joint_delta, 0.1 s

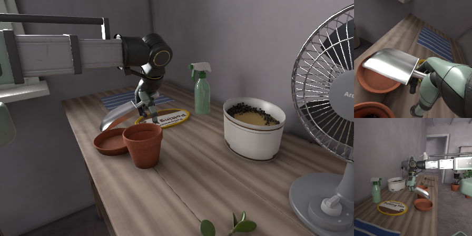R joints -48 84 87 80 28 -85 -82, 356 455 88, 4 -19 -98, -62 76 -17, 15, tips -4 7 122, 18 34 107, 6 39 65, -6 26 56. Torso joints 671. Camera 644 -182 390, -25 88 -41, 97 25 -6

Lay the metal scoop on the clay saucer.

R494459510510511493489502t500500500i500499499m500505500r500499498
